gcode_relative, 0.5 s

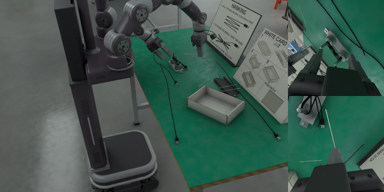R 542 -43 95, 9 3 -100, 72 69 8, 0. L 367 52 78, 61 -27 -74, -34 76 -55, 73. Base. Camera -91 -1401 838, 17 81 -56, 97 -25 -7

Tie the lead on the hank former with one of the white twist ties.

T1 G91 G1 X9.6 Y87.9 Z-45.4 A-4.7 B-2.1 C46.0 S0.0
T2 G91 G1 X2.3 Y-2.6 Z-11.3 A5.2 B-7.8 C-7.4 S76.2
